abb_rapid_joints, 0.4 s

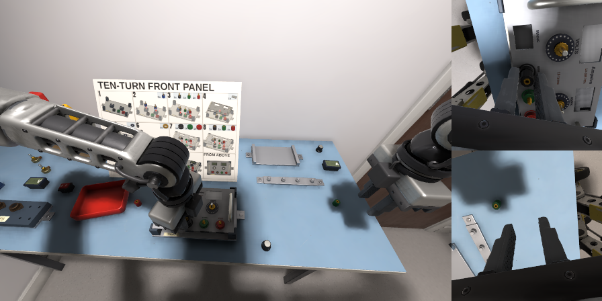R joints 75 85 -77 135 -93 89 -37, 299 -310 130, 0 0 -100, -100 6 0, 30. L joints 93 33 -111 130 -100 74 167, 290 94 65, 0 1 -100, 93 -36 0, 20. Torso joints 447. Base. Head 0 46. Camera 121 0 471, 70 0 -72, 0 -100 0
T_ROB_R: MoveAbsJ [74.8,84.5,-77.0,134.5,-92.8,89.5,-36.6], vmax, fine, tool0;
T_ROB_R: g_MoveTo 30.3;
T_ROB_L: MoveAbsJ [93.4,32.8,-111.1,130.1,-100.4,73.8,167.1], vmax, fine, tool0;
T_ROB_L: g_MoveTo 20.3;
Set_torso [447.0];
Set_base [0.0,0.0,0.0];
Set_head [0.1,45.7];

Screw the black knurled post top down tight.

T_ROB_L: MoveAbsJ [93.5,32.7,-111.1,130.1,-100.4,73.8,166.2], vmax, fine, tool0;
T_ROB_L: g_MoveTo 6.3;
Set_base [-0.1,0.0,0.0];
